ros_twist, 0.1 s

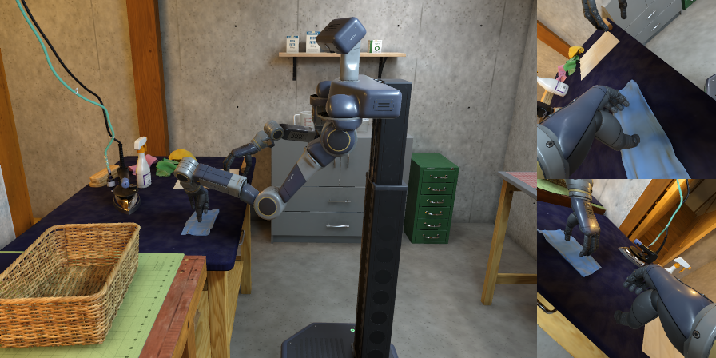R 442 -219 982, 25 7 -96, 93 26 26, 49, tips 15 15 124, 21 79 126, 4 79 125, -13 79 122, -28 82 110. L 545 1 893, -1 0 -100, 2 100 0, 60, tips 15 -9 124, 21 -84 126, 4 -84 125, -12 -85 122, -27 -87 109. Base. Camera 241 1424 1511, 4 -95 -32, -100 -4 0

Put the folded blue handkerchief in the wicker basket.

right_twist: {linear: {x: 0.000, y: 0.000, z: 0.000}, angular: {x: 0.00, y: 0.00, z: 0.00}}
right_gripper: {position: 0.049}
right_thumb: {thumb_x: 0.000, thumb_y: 0.000, thumb_z: 0.000}
right_index: {index_x: 0.000, index_y: 0.000, index_z: 0.000}
right_middle: {middle_x: 0.000, middle_y: 0.000, middle_z: 0.000}
right_ring: {ring_x: 0.000, ring_y: 0.000, ring_z: 0.000}
right_little: {little_x: 0.000, little_y: 0.000, little_z: 0.000}
left_twist: {linear: {x: 0.009, y: 0.004, z: -0.034}, angular: {x: 0.00, y: 0.00, z: 0.00}}
left_gripper: {position: 0.060}
left_thumb: {thumb_x: 0.000, thumb_y: 0.000, thumb_z: 0.000}
left_index: {index_x: 0.000, index_y: 0.000, index_z: 0.000}
left_middle: {middle_x: 0.000, middle_y: 0.000, middle_z: 0.000}
left_ring: {ring_x: 0.000, ring_y: 0.000, ring_z: 0.000}
left_little: {little_x: 0.000, little_y: 0.000, little_z: 0.000}
cmd_vel: {linear: {x: 0.000, y: 0.000}, angular: {z: 0.00}}
